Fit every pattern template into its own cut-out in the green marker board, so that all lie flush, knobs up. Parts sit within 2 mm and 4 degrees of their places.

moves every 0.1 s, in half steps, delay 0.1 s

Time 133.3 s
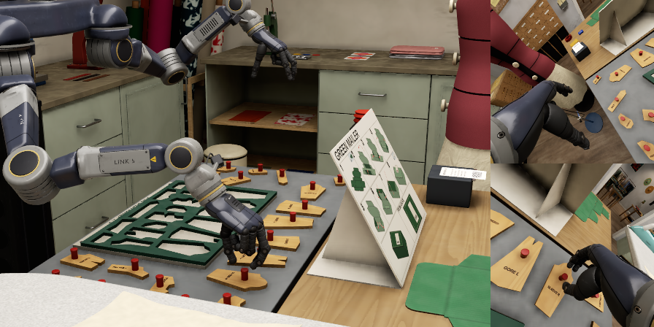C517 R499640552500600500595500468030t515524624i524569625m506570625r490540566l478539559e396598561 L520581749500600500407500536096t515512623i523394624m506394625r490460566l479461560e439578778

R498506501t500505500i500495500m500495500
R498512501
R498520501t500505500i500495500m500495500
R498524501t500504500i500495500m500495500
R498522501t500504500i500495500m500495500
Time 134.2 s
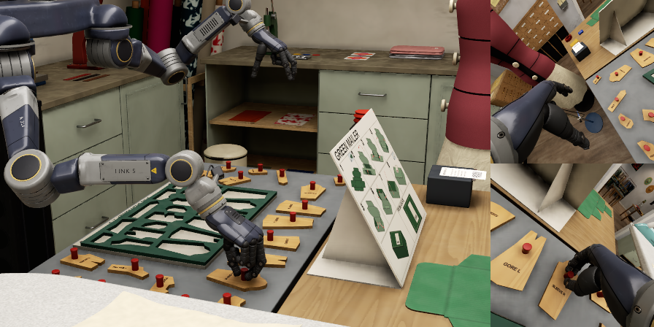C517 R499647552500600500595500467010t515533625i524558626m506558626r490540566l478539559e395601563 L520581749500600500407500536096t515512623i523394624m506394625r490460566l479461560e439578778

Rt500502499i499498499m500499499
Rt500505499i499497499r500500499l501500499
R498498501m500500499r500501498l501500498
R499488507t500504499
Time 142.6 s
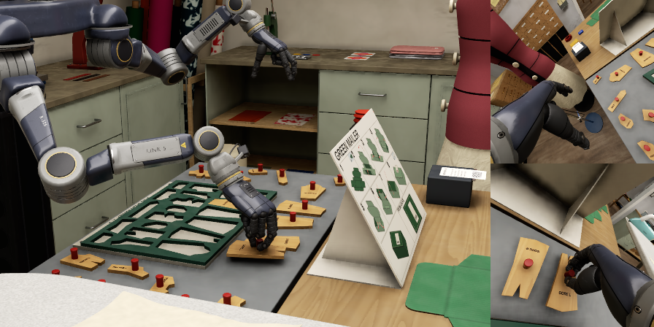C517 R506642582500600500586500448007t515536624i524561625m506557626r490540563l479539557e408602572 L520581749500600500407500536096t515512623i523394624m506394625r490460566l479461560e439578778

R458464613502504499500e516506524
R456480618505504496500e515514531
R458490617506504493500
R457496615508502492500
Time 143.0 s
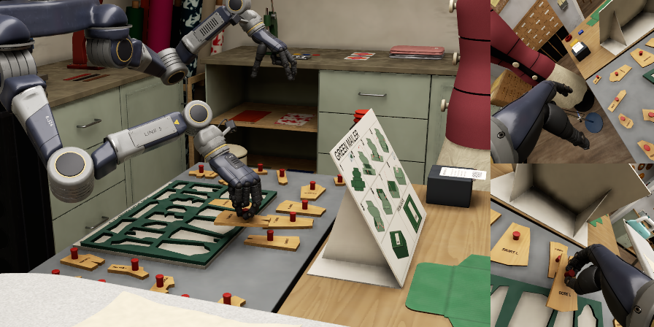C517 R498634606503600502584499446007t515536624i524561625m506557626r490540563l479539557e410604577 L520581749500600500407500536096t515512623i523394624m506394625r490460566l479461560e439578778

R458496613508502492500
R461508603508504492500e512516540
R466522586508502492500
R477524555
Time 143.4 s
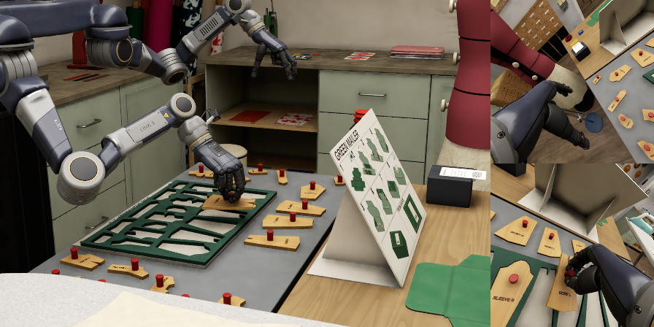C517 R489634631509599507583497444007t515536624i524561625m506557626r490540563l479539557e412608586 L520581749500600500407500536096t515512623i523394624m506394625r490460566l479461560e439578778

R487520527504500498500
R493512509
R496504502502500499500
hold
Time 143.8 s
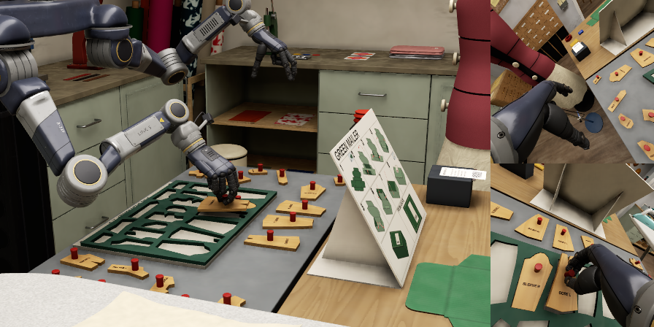C517 R486639639511599509582496443007t515536624i524561625m506557626r490540563l479539557e412611589 L520581749500600500407500536096t515512623i523394624m506394625r490460566l479461560e440578778

hold
R496504500496502500500
R494508500493502499500
R494510500496502500500
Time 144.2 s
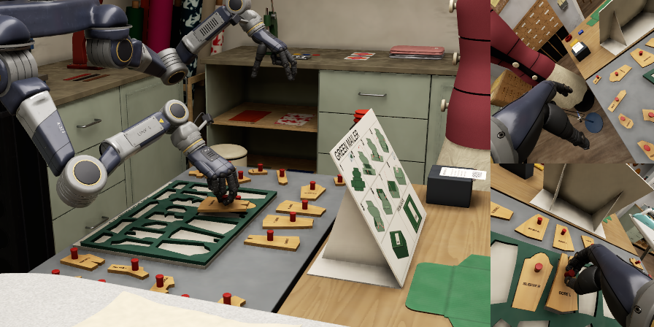C517 R486639639511599508582496443007t515536624i524561625m506557626r490540563l479539557e412611590 L520581749500600500407500536096t515512623i523394624m506394625r490460566l479461560e439578778

R497510499
R495508498
R491504495498500501500
R495508498492500508500
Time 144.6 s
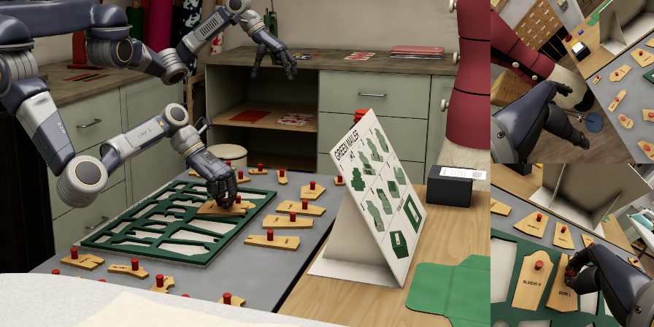C517 R486642639511599506581494442007t515536624i524561625m506557626r490540563l479539557e411612590 L520581749500600500407500536096t515512623i523394624m506394625r490460566l479461560e439578778

R502514504486500514500
R504514505486500514500
R503510503491500510500
R501506502496500506500
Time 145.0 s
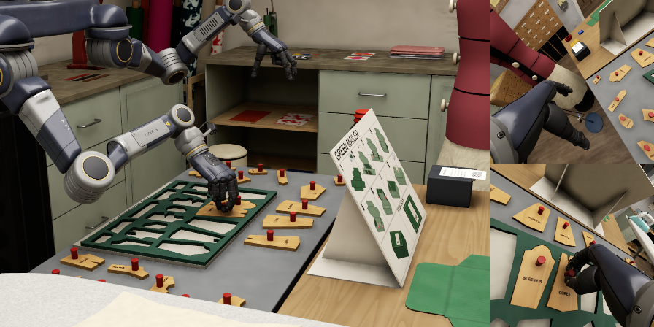C517 R486644639503600498582496442007t515537624i524561625m506556626r490540563l479539557e415610593 L520581749500600500407500536096t515512623i523394624m506394625r490460566l479461560e439578778

hold
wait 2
R497498499t501502500
Rt500501500i500499500
Rt500499500i500501500m500501500
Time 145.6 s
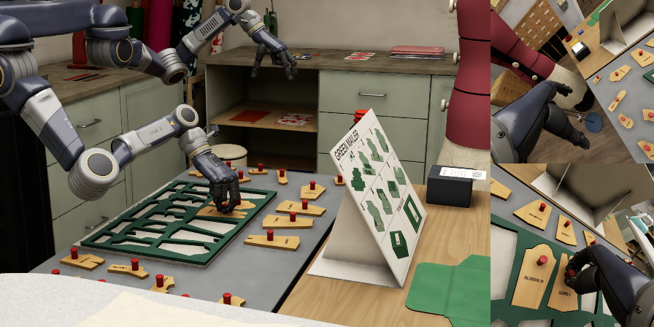C517 R486645639500600496582498443007t516536625i524561625m506556625r490540563l479539557e417609594 L520581749500600500407500536096t515512623i523394624m506394625r490460566l479461560e440578778

Rt500498500i500502500m500503500
Rt500497500i500504500m500504500
R499496498t500496500i500505500m500505500
R499488498t500490500i500509500m500511500r500500501l500500501
R502476495500502500500i500505500m500509500r500500502l500500502
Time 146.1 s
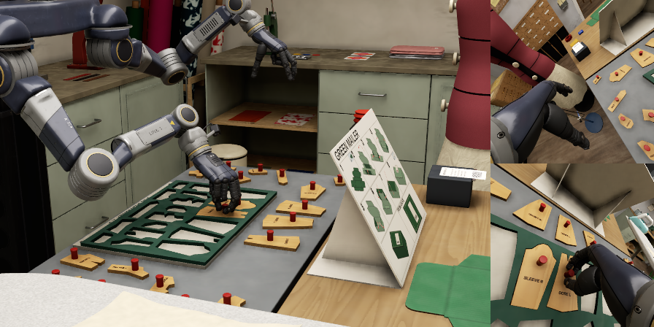C517 R486644639500600496582498443016t515532625i524566625m506561625r490540563l479539557e417609594 L520581749500600500407500536096t515512623i523394624m506394625r490460566l479461560e439578778

R511464480500508500500i500501500e519480494
R526460459502516499500r500500502e522474491
R546470429502528499500l500500501e520472492
R564482409502538499500e522472495
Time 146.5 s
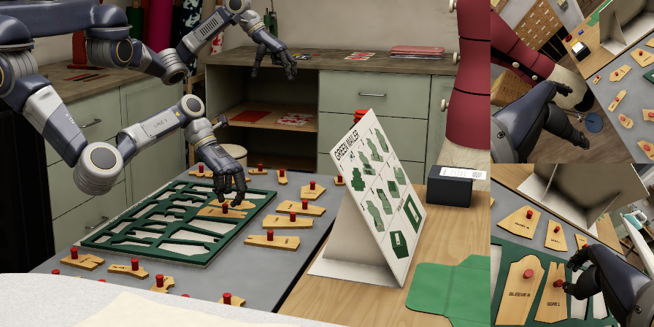C517 R490637633500600497576498436029t515525625i524569625m506569625r490540565l479539559e420605593 L520581749500600500407500536096t515512623i523394624m506394625r490460566l479461560e440578778

R572492397502544499500e527468497
R572498397504544498500e531464502
R567506405501540497500
R555512419501534497500
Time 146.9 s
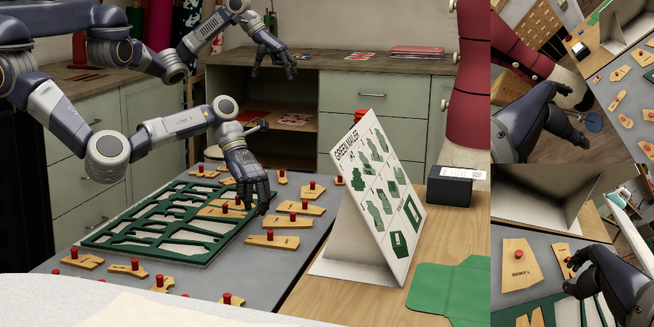C517 R506636611500600499552500415029t515525625i524569625m506569625r490540566l478539559e425599592 L520581749500600500407500536096t515512623i523394624m506394625r490460566l479461560e439578778

R534516447501522497500
R515516474501510497500
R504510490
hold
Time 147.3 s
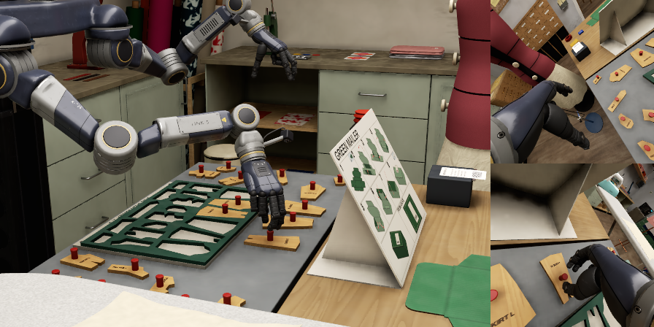C517 R513640601500600500539500408029t515525625i524569625m506569625r490540566l478539559e429594595 L520581749500600500407500536096t515512623i523394624m506394625r490460566l479461560e439578778

hold
R497500499500500500500
hold
hold
R496504502t500505500i500496500m500496500
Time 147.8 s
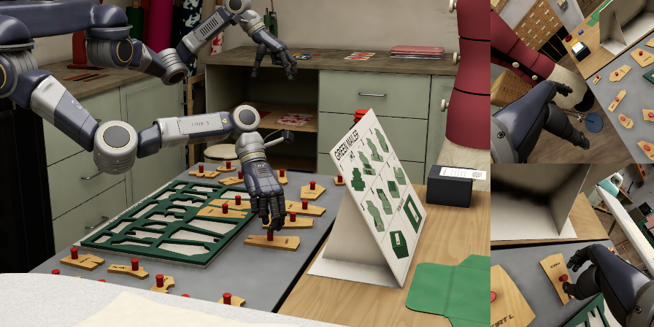C517 R513640601500600500539500408029t515525625i524569625m506569625r490540566l478539559e429594595 L520581749500600500407500536096t515512623i523394624m506394625r490460566l479461560e439578778

R496512502t500506500m500495500
R496520502i499495500m500495500
R496526502t500505500i499495500m500495500
R497524499t500505500i500495500m500495500
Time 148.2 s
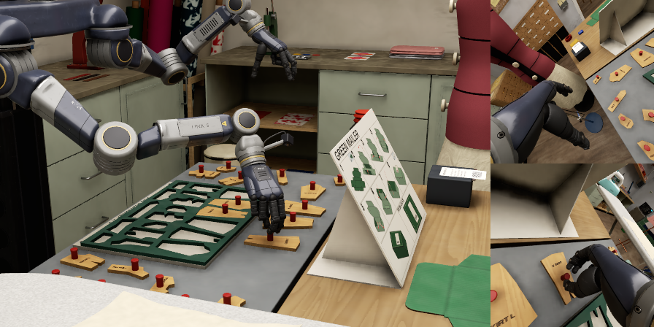C517 R513643602500600500539500408020t515530625i524565625m506565625r490540566l478539559e429595596 L520581749500600500407500536096t515512623i523394624m506394625r490460566l479461560e439578778

R497516499t500505500i500495500m500495500
R497508499t500505500i500495500m500495500
R497502499t500505500i500495500m500495500
Rt500500499i500500499m500497500
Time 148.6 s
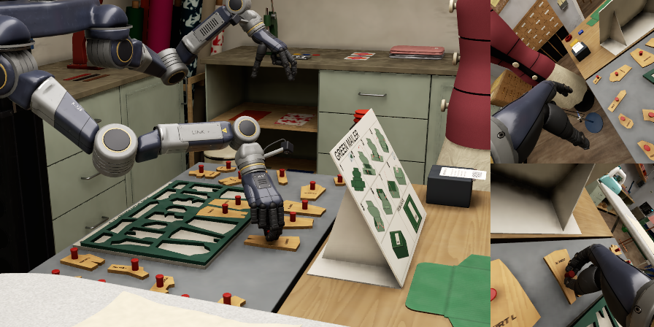C517 R513647602500600500539500408009t515535625i524559626m506558626r490540566l478539559e429596597 L520581749500600500407500536096t515512623i523394624m506394625r490460566l479461560e439578778

Rt500504498i499498499m500499499r500500499l501500499
Rr500500498l501500498
R497498499
R495486498500494500500r499501498
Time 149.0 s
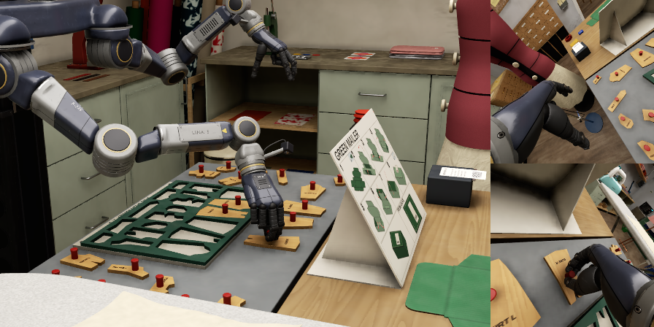C517 R513647602500600500539500408008t515535624i524558625m506558626r491540565l479539558e429596597 L520581749500600500407500536096t515512623i523394624m506394625r490460566l479461560e439578778

R491472499500486500500
R480458500500466500500e475508454
R470450500500444500500e457516433
R460454497500426500500e439524426
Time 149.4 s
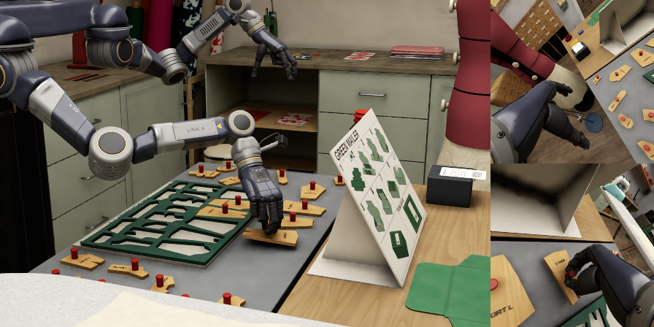C517 R512642602500600500551500414008t515536624i523558626m506558626r490541563l479539557e426597591 L520581749500600500407500536096t515512623i523394624m506394625r490460566l479461560e439578778

R456466499500416500500e430524430
R455482501500412500500e426522437
R455494501500410500500e429518445
R455498501500410500500e435510453
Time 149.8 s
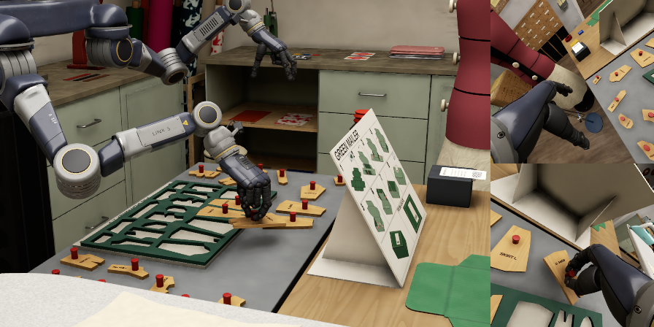C517 R503635602500600500591500458008t515536624i523558626m506558626r490541563l479539557e411602576 L520581749500600500407500536096t515512623i523394624m506394625r490460566l479461560e439578778

R457498501500410500500e446500459
R456498499501410502500
R456498499501410502500
R457498501500410500500
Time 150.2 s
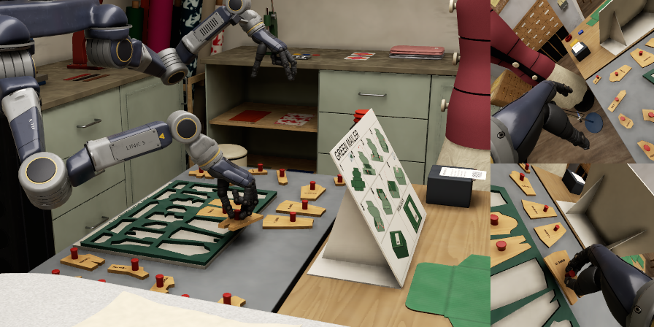C517 R493634602500600499597500525008t515536624i523558626m506558626r490541563l479539557e399603567 L520581749500600500407500536096t515512623i523394624m506394625r490460566l479461560e439578778

R457498501498410501500
R457496501494410502500
R457494501491408504500
R456494503489408505500e541458494
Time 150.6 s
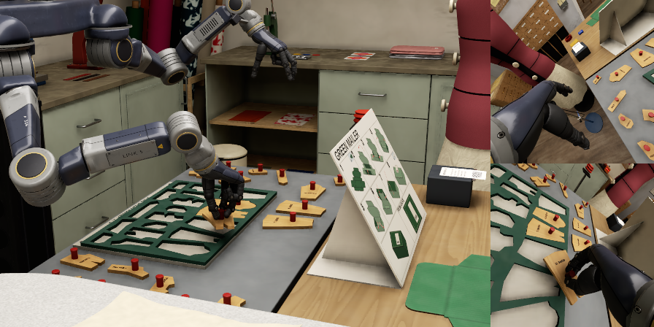C517 R484634602501600497560502580008t515536624i523558626m506558626r490541563l479539557e398599563 L520581749500600500407500536096t515512623i523394624m506394625r490460566l479461560e439578778

R458496502490412506500e544458497
R461508501488422507500e544468506
R466520501490434506500e537480511
R477524501492456506500
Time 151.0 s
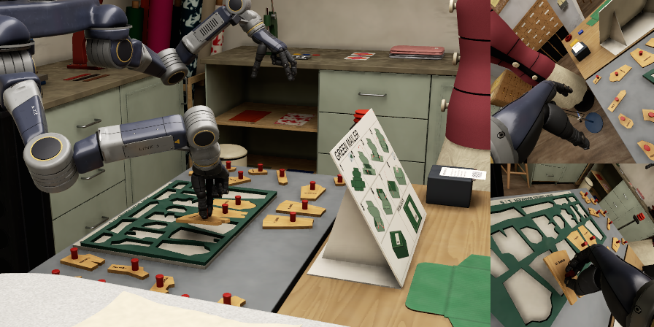C517 R476634603502599489500511599008t515536624i523558626m506558626r490541563l479539557e406592562 L520581749500600500407500536096t515512623i523394624m506394625r490460566l479461560e439578778

R487522501495476504500
R494512500
hold
hold
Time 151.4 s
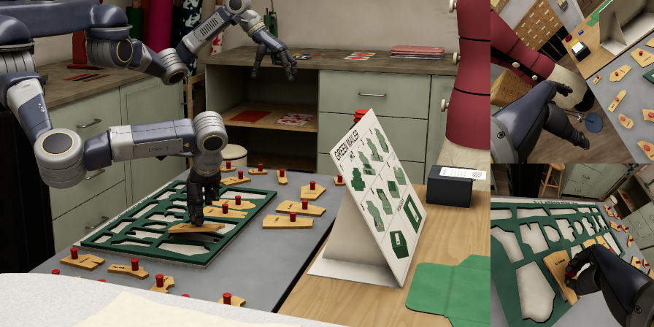C517 R473639603502599486477514596008t515536624i523558626m506558626r490541563l479539557e409591564 L520581749500600500407500536096t515512623i523394624m506394625r490460566l479461560e439578778

hold
R500502496505500507500
R504506494509500511500
R503510497508502508500
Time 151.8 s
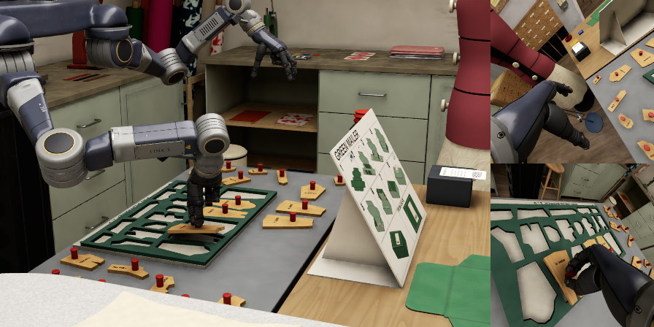C517 R473639603498599488477511597008t515536624i523558626m506558626r490541563l479539557e410591564 L520581749500600500407500536096t515512623i523394624m506394625r490460566l479461560e439578778

R499510498
R495506504500500500500
R493504505
R496508502512500502500
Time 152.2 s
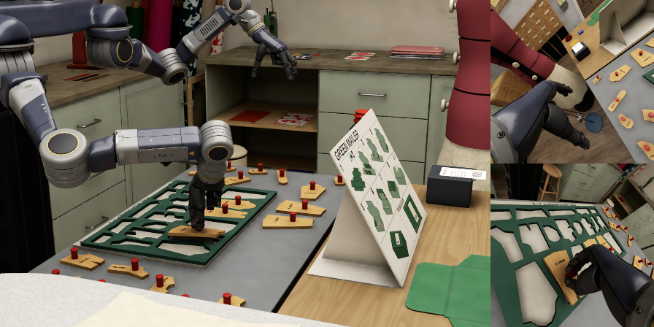C517 R473641603496599490477509597008t515536624i523558626m506558626r490541563l479539557e411591566 L520581749500600500407500536096t515512623i523394624m506394625r490460566l479461560e439578778

R500514494520500502500
R498516490520500502500
R499514492516500502500
R498506494
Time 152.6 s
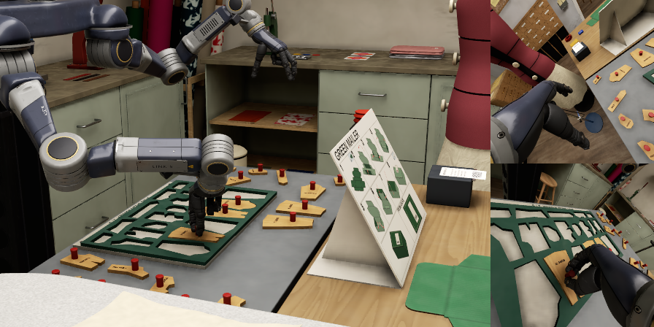C517 R473644602494600503477496597008t515536624i523558626m506558626r490541563l479539557e410594567 L520581749500600500407500536096t515512623i523394624m506394625r490460566l479461560e439578778

hold
R497500499
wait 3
Rt500501500i500499500
R497498499t500499500i500499500m500499500
Rt500498500i500501500m500502500
Rt500497500i500503500m500503500
Rt500497500i500505500m500505500
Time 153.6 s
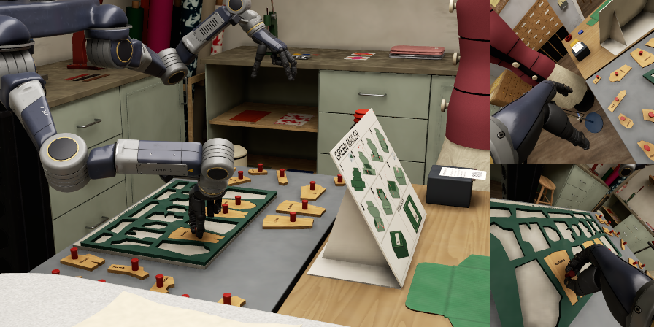C517 R473645602494600504477494597009t515534624i524559626m506558626r490541563l479539557e410594567 L520581749500600500407500536096t515512623i523394624m506394625r490460566l479461560e439578778

R497498499t500493500i500508500m500508500r500500501l500500501
R497488499t500492500i500508500m500508500r500500502
R497476499m500506500l500500502
R494464492500502500500
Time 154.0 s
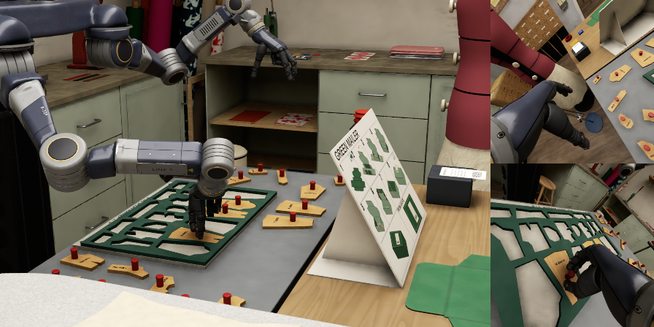C517 R473644602494600504477494597024t515527624i524567626m506567625r490541564l479539558e410594567 L520581749500600500407500536096t515512623i523394624m506394625r490460566l479461560e439578778

R491458478499506498500r500499501e489482479
R483466444499516498500
R474482411497524499500
R466494386497532497500
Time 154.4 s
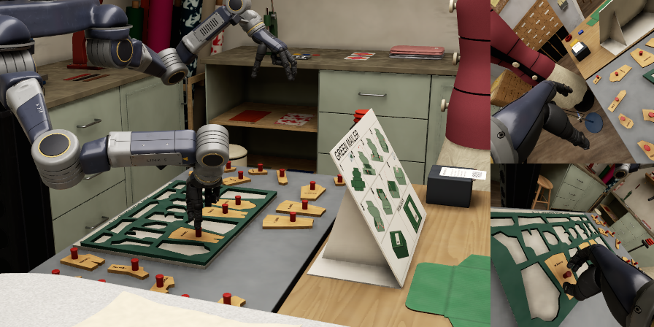C517 R471636596495600504483495598030t515525624i524569626m506569626r490540566l479539560e407591563 L520581749500600500407500536096t515512623i523394624m506394625r490460566l479461560e439578778

R460498372495538498500e430498462
R459498365495540498500e433492465
R462500366497538497500e444490474
R465510378497534497500e456492482
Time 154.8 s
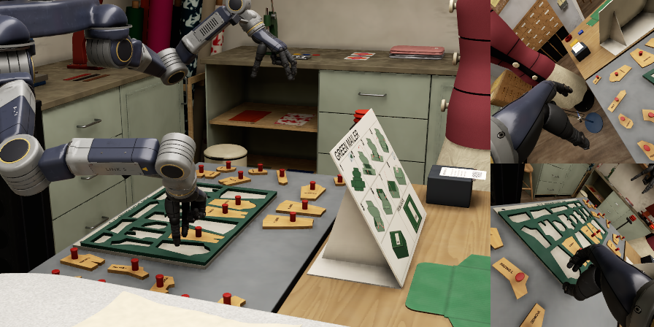C517 R464635569498600502510498599030t515524624i524569626m506569626r490540566l479539560e392591555 L520581749500600500407500536096t515512623i523394624m506394625r490460566l479461560e439578778

R469516398497528497500
R479520435497518497500
R489518468497510499500
R495510489
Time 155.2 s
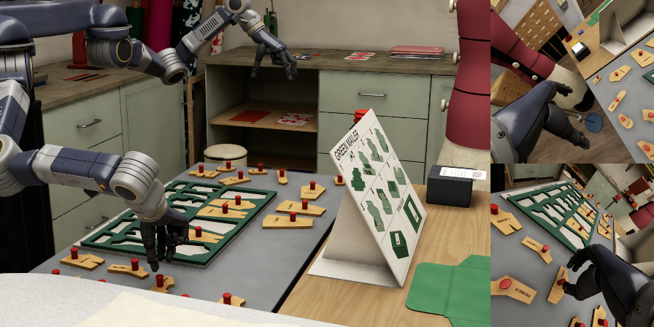C517 R458639547500600501531499595030t515524624i524569626m506569626r490540566l479539560e384591552 L520581749500600500407500536096t515512623i523394624m506394625r490460566l479461560e439578778

hold
hold
hold
R499506503t500505500i500494500m500495500
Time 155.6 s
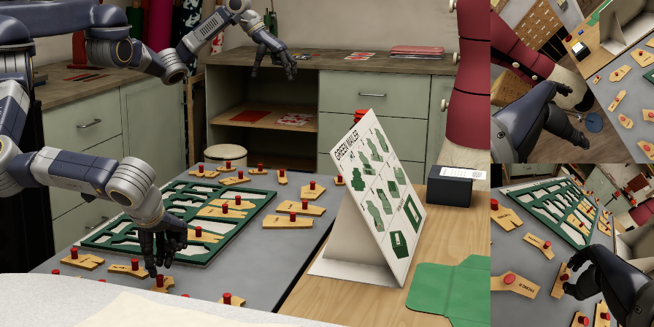C517 R457640546500600500532500595030t515524624i524569626m506569626r490540566l479539560e384591552 L520581749500600500407500536096t515512623i523394624m506394625r490460566l479461560e439578778

R501514502
R501522502t500505500i500493500m500494500
R501524502t500504500i500493500m500494500
R499520503t500504500i500493500m500494500
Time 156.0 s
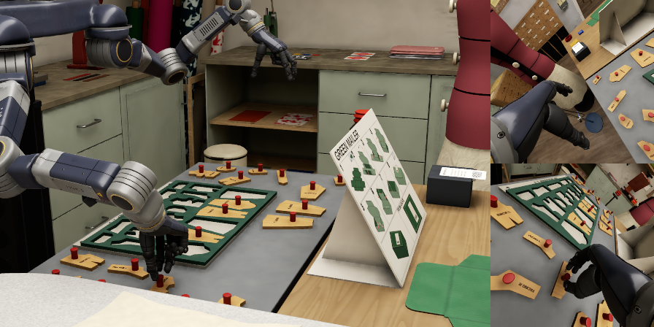C517 R458643546500600500532500595020t515529624i524563626m506564626r490540566l479539560e385592553 L520581749500600500407500536096t515512623i523394624m506394625r490460566l479461560e439578778

R498516501t500504500i500493499m500494499
Rt500504500i500493499m500494499
R498504501t500504500i500494500m500495500
Rt500503499i499499500m500499500
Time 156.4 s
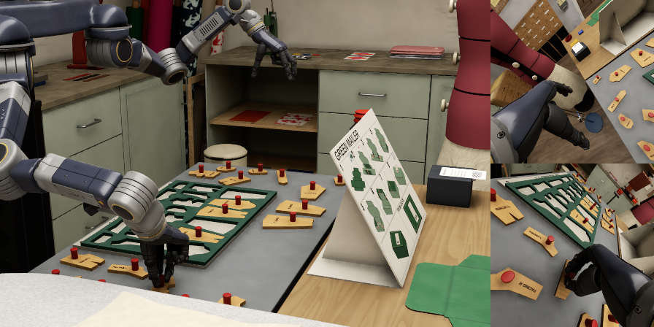C517 R458647546500600500532500595008t515533625i524555626m506557625r490540566l479539560e385593553 L520581749500600500407500536096t515512623i523394624m506394625r490460566l479461560e439578778

Ri499500499r500501498l500500498
R497500499
R498498501m500500499r500501498
R497486508
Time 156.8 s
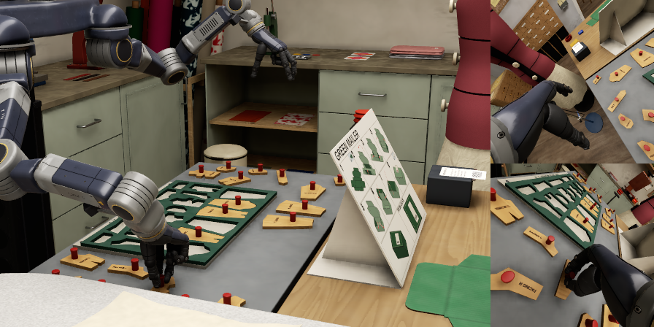C517 R458647546500600500532500595008t515533624i524555626m506557625r490541564l478539558e385593554 L520581749500600500407500536096t515512623i523394624m506394625r490460566l479461560e439578778

R496474521
R492458553500502500500e471508499
R489448587r500500499l501500499e462516503
R487454614500502500500e466528512
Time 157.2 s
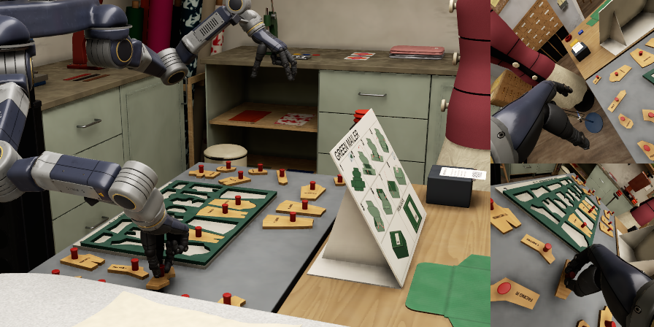C517 R457642552500600500533500594008t515534624i524555626m506558625r490541564l478539558e382594553 L520581749500600500407500536096t515512623i523394624m506394625r490460566l479461560e439578778

R486468629500504500500e474534520
R485484636e480538524
R485494636502502499500e487538527
R484498634502504499500e497536529
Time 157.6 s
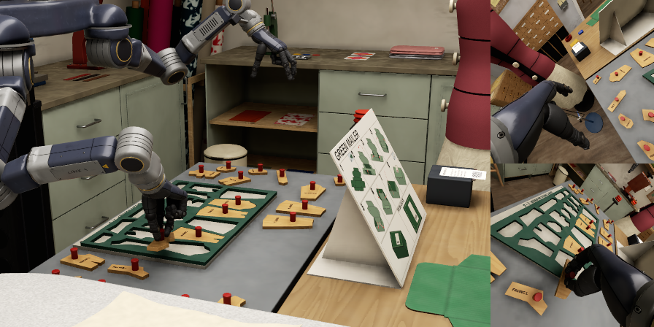C517 R454634579500600499535501594008t515534624i524555626m506558625r490541563l479539557e375601557 L520581749500600500407500536096t515512623i523394624m506394625r490460566l479461560e439578778

R484498634e505532528
R484500634502504499500e514530529
R484500634e523526529
R484498634500502500500e532522530
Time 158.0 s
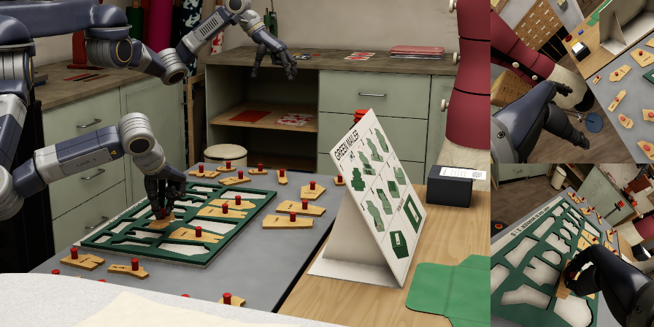C517 R452634608500600499537501593008t515534624i524555626m506558625r490541563l479539557e376608563 L520581749500600500407500536096t515512623i523394624m506394625r490460566l479461560e440578778

R484498634499504498500e543518530
R482498635496504495500
R482496633495504493500
R482496633494504492500
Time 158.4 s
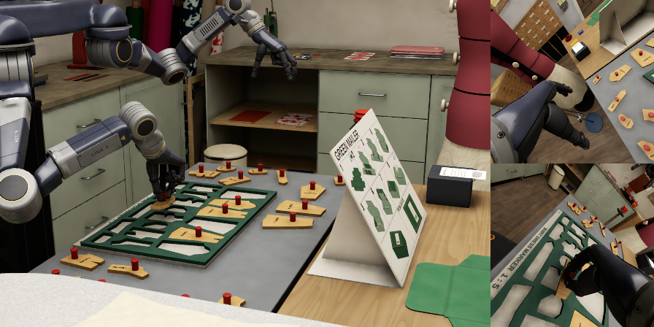C517 R449634638501600497539502592008t515534624i524555626m506558625r490541563l479539557e385612570 L520581749500600500407500536096t515512623i523394624m506394625r490460566l479461560e440578778

R483500631494504492500
R483512620492502492500
R485524599492502492500
R490528565495502493500
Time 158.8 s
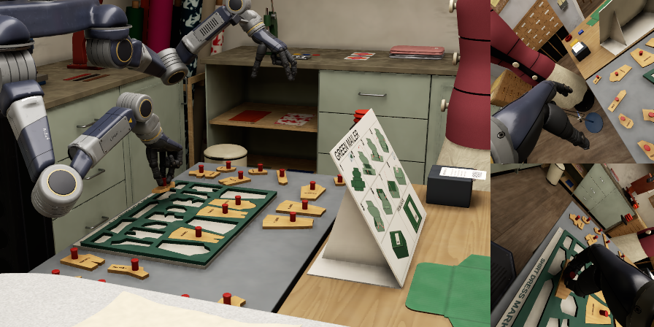C517 R445635666507599491541505591008t515534624i524555626m506558625r490541563l479539557e402614582 L520581749500600500407500536096t515512623i523394624m506394625r490460566l479461560e440578778

R495524530498502494500
R498514510
R498504501
hold
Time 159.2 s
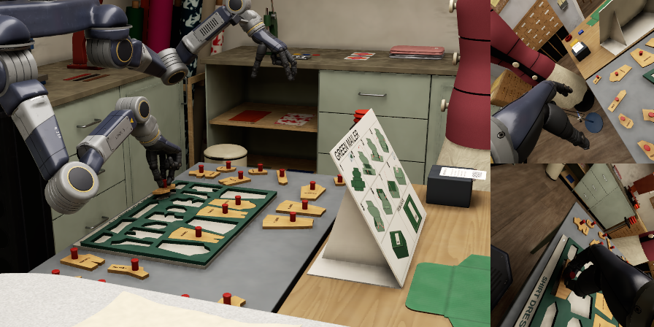C517 R444640676510599488543506590008t515534624i524555626m506558625r490541563l479539557e406615589 L520581749500600500407500536096t515512623i523394624m506394625r490460566l479461560e440578778

hold
R497504499501502497500
R497506497500502496500
R497508497
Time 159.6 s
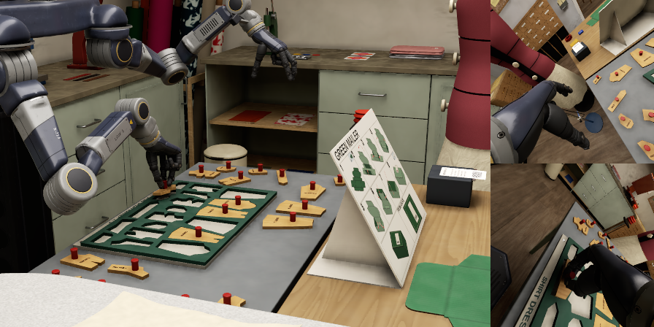C517 R444641676511599489543505590008t515534624i524555626m506558625r490541563l479539557e405615589 L520581749500600500407500536096t515512623i523394624m506394625r490460566l479461560e440578778

R497508499
R494506502
R495502504
R497506503504500505500
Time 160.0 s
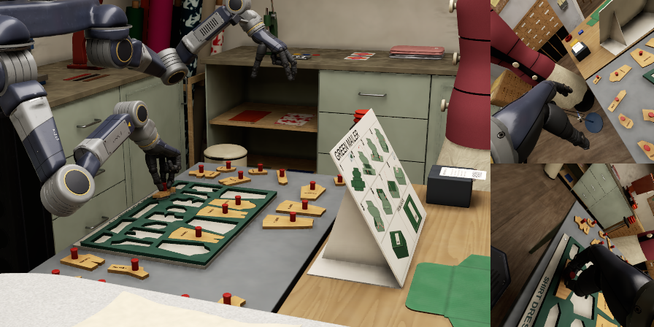C517 R444642676512599489543505590008t515534624i524555626m506558625r490541563l479539557e404616589 L520581749500600500407500536096t515512623i523394624m506394625r490460566l479461560e440578778

R501510497511500511500
R503510492514500514500e480502484
R505508491516502513500e483502485
Re488502492
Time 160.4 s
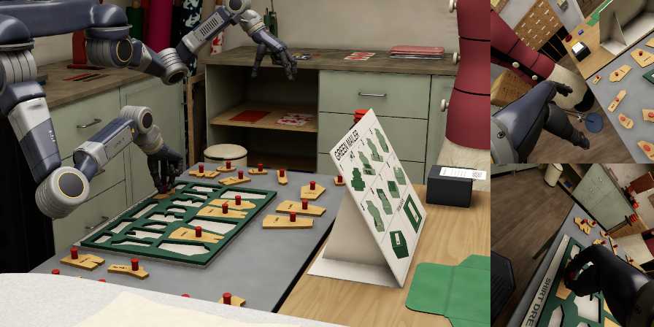C517 R444644676504600496543501590008t515533624i524555625m506558625r490541563l479539557e401617588 L520581749500600500407500536096t515512623i523394624m506394625r490460566l479461560e440578778

R499502498503500503500
R497500499
hold
Rt501502500
Rt500501500
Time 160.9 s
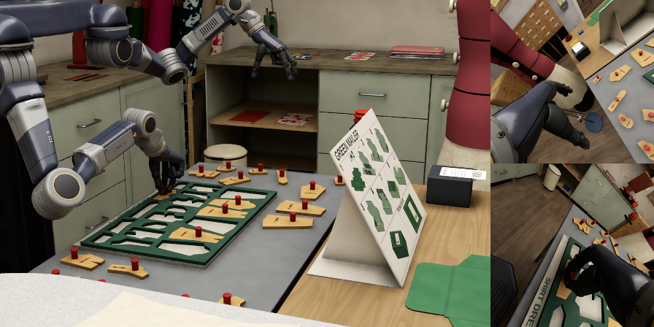C517 R445645676502600499544500590008t515533624i524555625m506558625r490541563l479539557e400617586 L520581749500600500407500536096t515512623i523394624m506394625r490460566l479461560e439578778

R497498499t500499500i500501500m500501500
Rt500498500i500502500m500502500
Rt500496500i500504500m500504500
Rt500495500i500505500m500505500
R497498499t500492500i500512500m500509500r500500502l500500501
R497488499t500495500l500500502
